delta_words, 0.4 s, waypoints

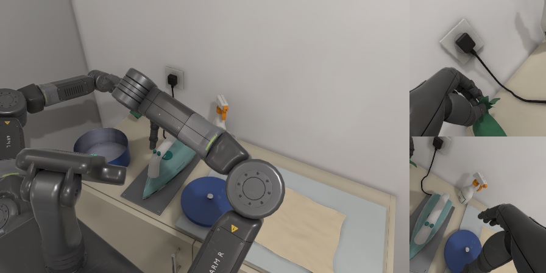R -77 539 597, 0 100 0, 58 0 81, 96, tips 15 -12 123, 21 106 124, 4 106 125, -13 107 122, -28 104 102. L -211 729 994, 24 95 20, -72 32 -62, 0, tips 16 -40 123, 21 -54 125, 4 -54 125, -13 -49 122, -28 -51 109. Camera 836, 3 68 74, 100 -4 0

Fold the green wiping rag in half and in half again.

R right 0 L left 5 up 23 away 25 tipnear 2 ccw 2 tipleft 2t500497499i500502499m500501500l500499500
